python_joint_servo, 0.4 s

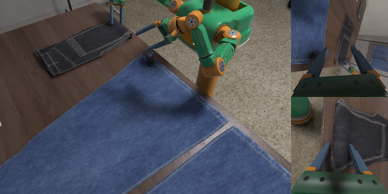R joints 38 96 -29 55 -56 97 -130, 310 -443 783, 39 44 -81, 90 1 44, 57. L joints 87 27 -31 101 -98 94 107, 421 13 962, 47 -67 -57, 37 -44 82, 70. Torso joints 555. Camera 859 661 1520, -36 -54 -76, -82 57 -2
right.servo_j([0.668, 1.672, -0.508, 0.954, -0.969, 1.686, -2.268])
right.gripper.move(0.057)
left.servo_j([1.523, 0.466, -0.547, 1.766, -1.705, 1.636, 1.861])
left.gripper.move(0.070)
torso.move(0.555)

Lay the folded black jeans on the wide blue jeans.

right.servo_j([0.661, 1.641, -0.486, 0.935, -1.003, 1.686, -2.273])
right.gripper.move(0.021)
left.servo_j([1.525, 0.462, -0.550, 1.762, -1.708, 1.636, 1.860])
